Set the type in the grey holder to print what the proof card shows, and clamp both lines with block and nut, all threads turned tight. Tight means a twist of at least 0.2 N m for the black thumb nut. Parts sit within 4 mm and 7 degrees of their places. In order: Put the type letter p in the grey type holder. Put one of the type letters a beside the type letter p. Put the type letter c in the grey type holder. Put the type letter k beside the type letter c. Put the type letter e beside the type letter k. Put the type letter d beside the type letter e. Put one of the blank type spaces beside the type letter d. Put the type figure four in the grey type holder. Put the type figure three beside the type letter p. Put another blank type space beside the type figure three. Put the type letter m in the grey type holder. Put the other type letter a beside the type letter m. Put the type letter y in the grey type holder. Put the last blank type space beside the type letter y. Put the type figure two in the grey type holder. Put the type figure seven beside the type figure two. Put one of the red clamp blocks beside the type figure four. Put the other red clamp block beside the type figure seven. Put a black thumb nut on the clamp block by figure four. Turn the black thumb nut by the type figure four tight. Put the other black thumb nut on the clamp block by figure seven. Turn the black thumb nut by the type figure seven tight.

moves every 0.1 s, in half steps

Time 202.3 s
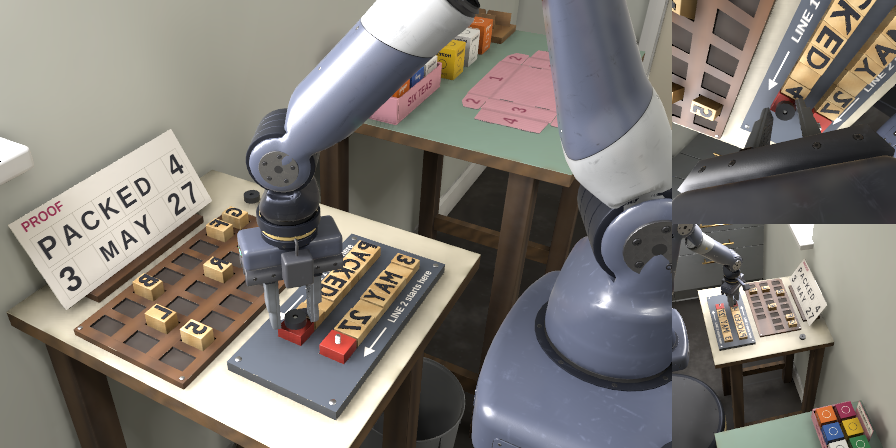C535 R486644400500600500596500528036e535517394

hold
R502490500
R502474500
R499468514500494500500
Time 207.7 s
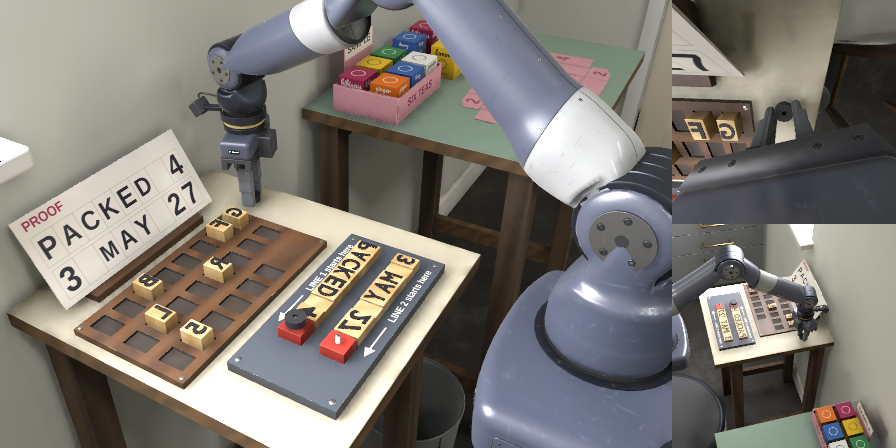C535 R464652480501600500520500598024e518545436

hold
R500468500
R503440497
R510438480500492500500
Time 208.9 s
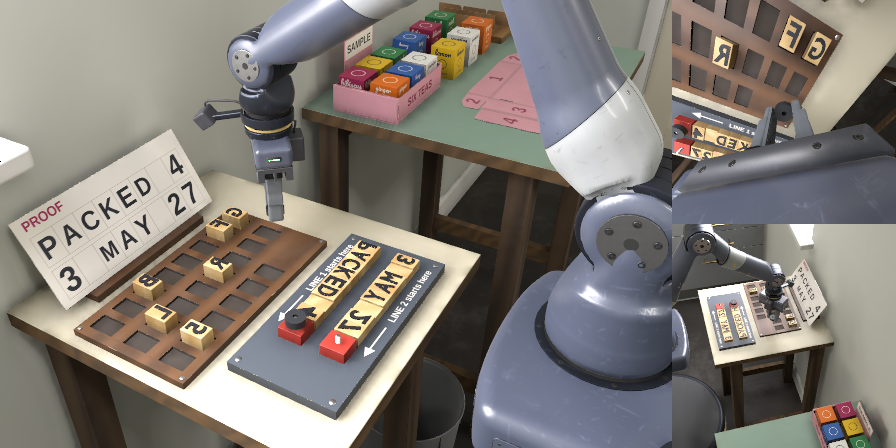C535 R477638449501600500481500598024e532522415

R536498407500468500500
R538500408498468500500
R538500408498468500500
R536498407500468500500
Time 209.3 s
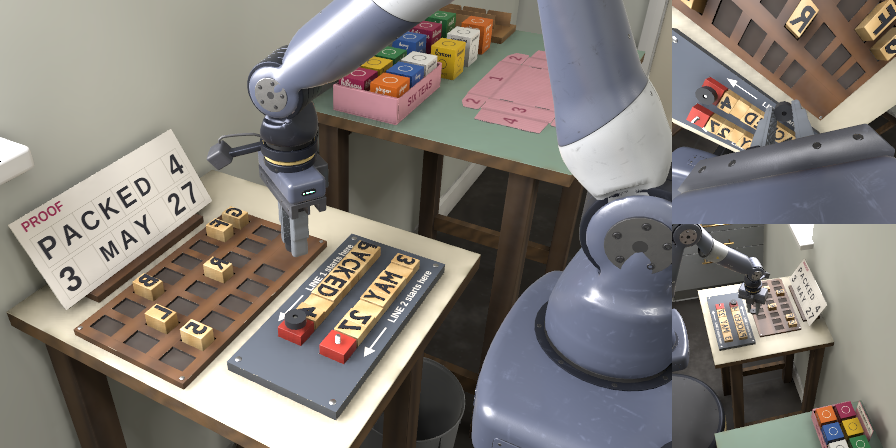C535 R486638426500600500454500589024e539516405

R536498406500468500500
R536500407498468500500
R536500409498468500500
R534500415498470500500
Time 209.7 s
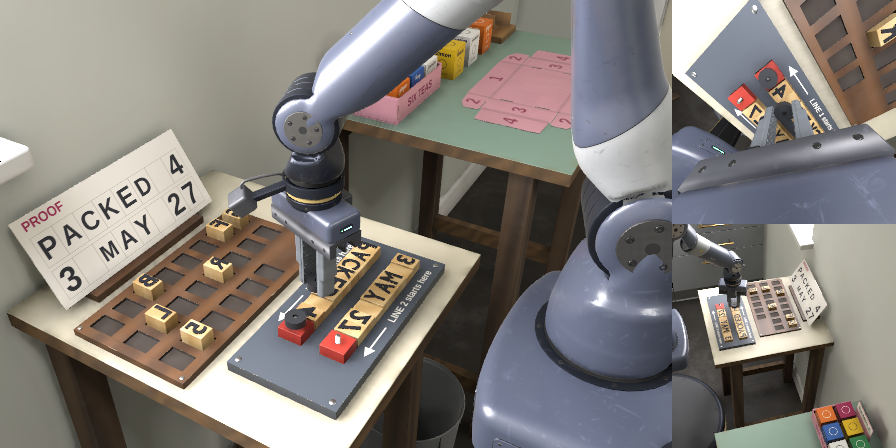C535 R493638408500600500436500577024e545513395

R532502425498472500500
R525504442498480500500
R517506461500486500500
R508510481
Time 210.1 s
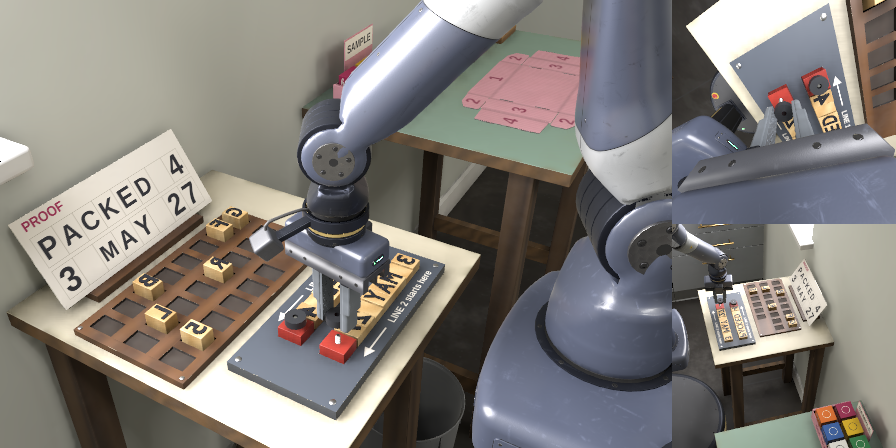C535 R499639392500600501422500563024e549511390

R503514497
R500510500498500500500
hold
hold
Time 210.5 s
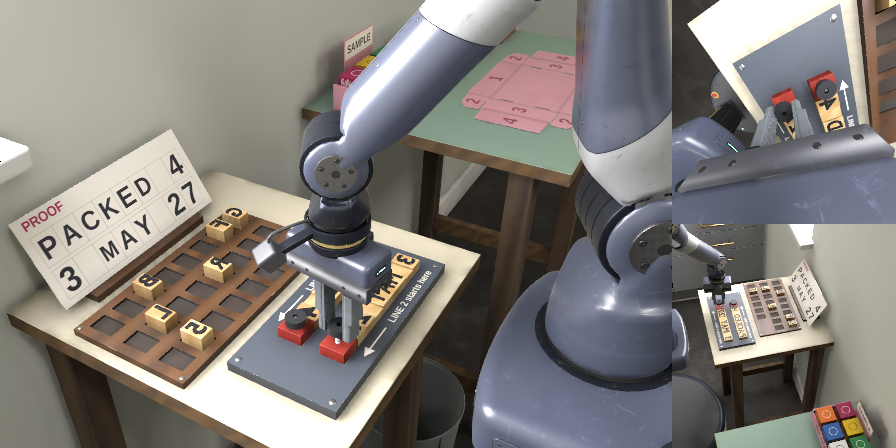C535 R499641392501600500422501562024e547512390

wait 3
R500498502
hold
R502500502
R502500502
hold
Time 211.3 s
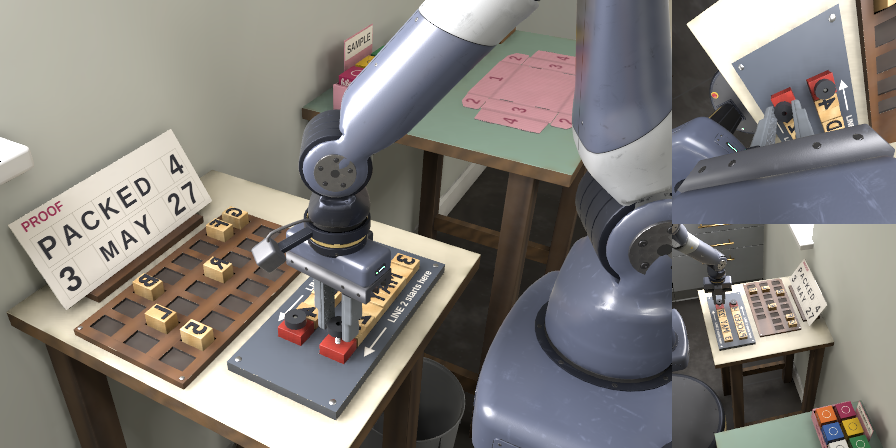C535 R499641392501600500422501562024e547512390

hold
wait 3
R500504500
R500508500
R500506502
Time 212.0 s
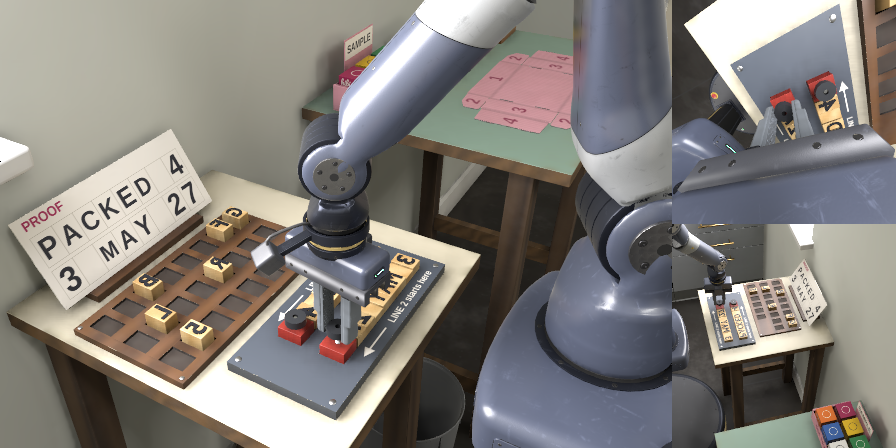C535 R499642392501600500422501562024e545512390

hold
R500500500
R501502496
R502504498
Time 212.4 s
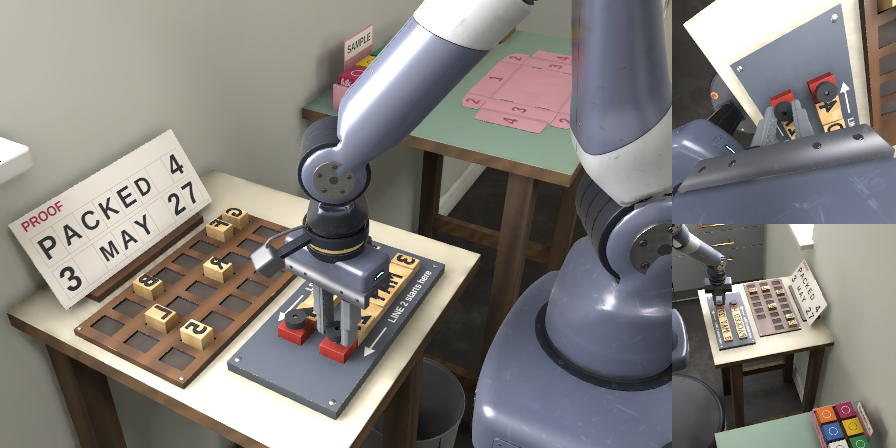C535 R499642392501600500422501562024e545513390

R502504500
R500504502
hold
hold
R502498500
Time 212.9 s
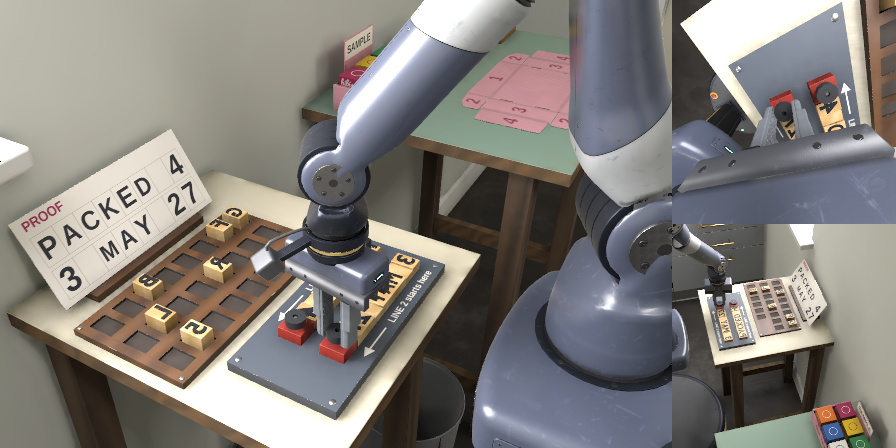C535 R499643392501600500422501562024e544513390

R502500500500500500490
R502502500
R500506500
hold
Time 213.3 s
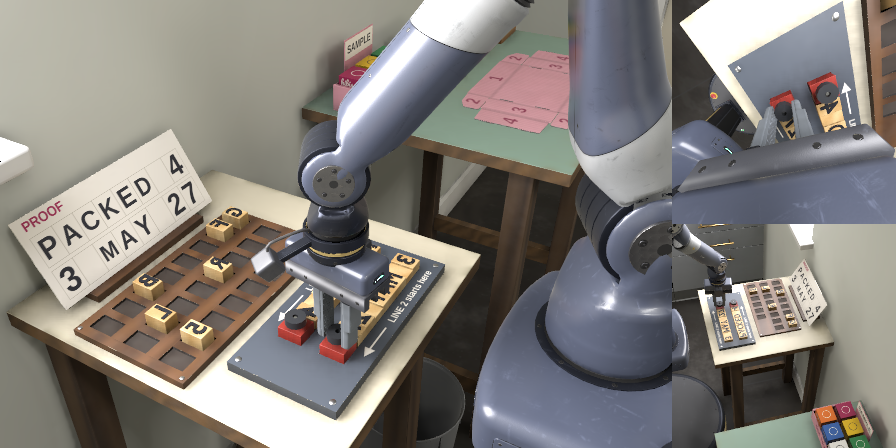C535 R499643392501600500422501562024e543513390

R500504500500508500500
R500504500500544502500
R500504500500580502500
R500504500500598500500
